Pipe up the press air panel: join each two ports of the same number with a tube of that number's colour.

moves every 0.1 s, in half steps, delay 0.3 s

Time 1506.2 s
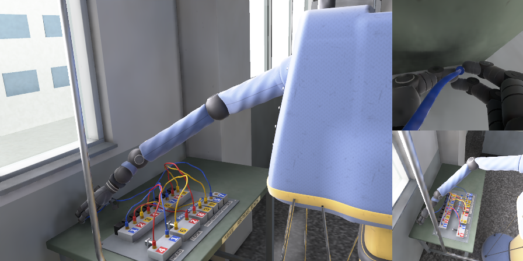C516 R367688577428566476489456411000t500490659i515517663m485500658e524583628

R499496496484520488500
R499496496482518491500
R499496496482518491500
R499496496482520491500
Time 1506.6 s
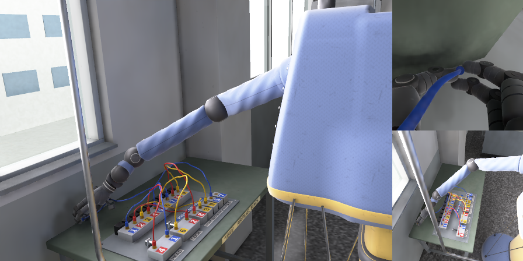C516 R366688576431569478472446421000t500490659i515517663m485500658e523584626

R499496496481520493500
R501498496482518495500
R501496496482516495500
R500494494482516495500
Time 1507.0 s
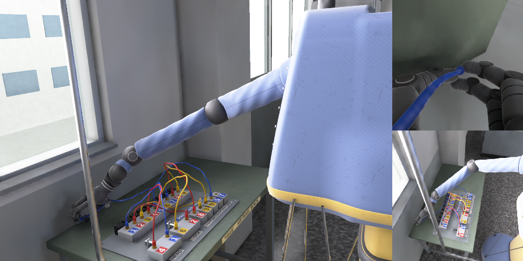C516 R366688576432570478457437435000t500490659i515517663m485500658e524588625

R500496494480518498500
R500498494480518498500
R499496496481516500500
R501496496482514502500
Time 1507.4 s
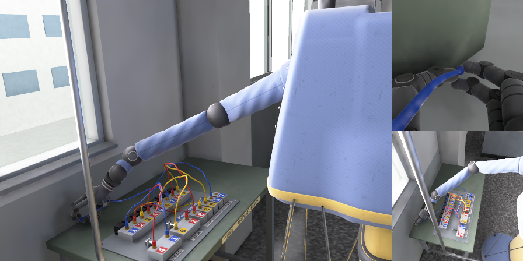C516 R366687575431569476447430451000t500490659i515517663m485500658e526592624

R501496496484514501500e509518495
R501496496486512502500
R501498496492506502500
hold
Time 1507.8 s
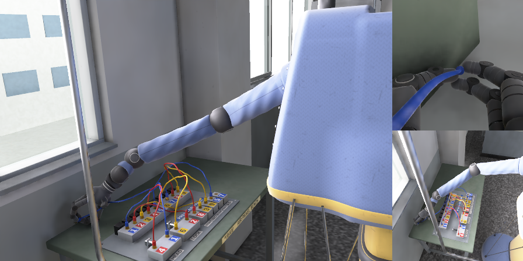C516 R365687575429566475442425468000t500490659i515517663m485500658e529597624

R499496498500500500500
hold
R501492497
R508476500505498494500
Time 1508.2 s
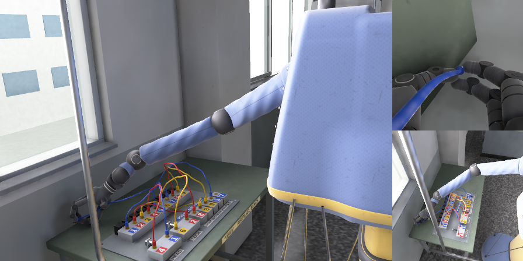C516 R365687574428564475442423473000t500490659i515517663m485500658e530598623

R516454503509496489500
R521430506512494484500t500512492i500484492m500496497
R528414508514492477500t500514490i500482490m500494496e470418524
R531406511514490472500t500516489i500481489m500493495e460404521
